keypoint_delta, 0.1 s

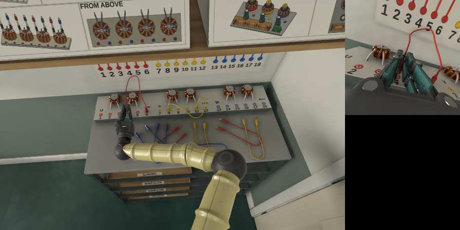R -263 882 610, -7 0 100, 100 -1 7, 11. Base. Camera 965, -2 84 54, 100 3 0

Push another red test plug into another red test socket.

R499505500505500499496500499 B500500500
